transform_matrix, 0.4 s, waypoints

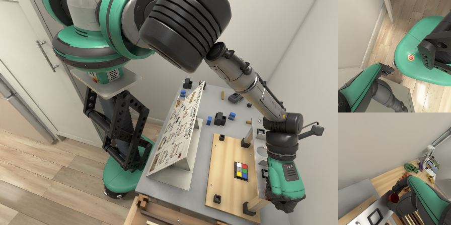R -1 -750 1015, 1 -1 -100, -66 -75 0, 21, tips 17 28 124, 24 62 125, 7 66 125, -10 43 56, -22 42 51. L 70 270 516, -64 5 -76, -74 23 64, 96, tips 15 12 123, 21 -106 124, 4 -106 125, -13 -107 122, -28 -104 102. Base. Camera -311 -604 1484, 54 44 -72, 65 -76 3
right matrix: 0.754 -0.657 0.010 -0.001 -0.657 -0.754 -0.006 -0.750 0.011 -0.002 -1.000 1.015; gripper: 0.021; thumb: 0.017 0.028 0.124; index: 0.024 0.062 0.125; middle: 0.007 0.066 0.125; ring: -0.010 0.043 0.056; little: -0.022 0.042 0.051
left matrix: -0.207 -0.737 -0.643 0.070 -0.972 0.227 0.053 0.270 0.107 0.636 -0.764 0.516; gripper: 0.096; thumb: 0.015 0.012 0.123; index: 0.021 -0.106 0.124; middle: 0.004 -0.106 0.125; ring: -0.013 -0.107 0.122; little: -0.028 -0.104 0.102
base: 0.000 0.000 0.000

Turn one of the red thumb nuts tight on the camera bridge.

right matrix: 0.581 -0.814 0.005 -0.001 -0.814 -0.581 -0.008 -0.749 0.009 0.001 -1.000 1.014; gripper: 0.005; thumb: 0.020 0.062 0.110; index: 0.021 0.045 0.119; middle: 0.005 0.047 0.117
left matrix: -0.207 -0.737 -0.643 0.070 -0.972 0.227 0.053 0.270 0.107 0.637 -0.764 0.516
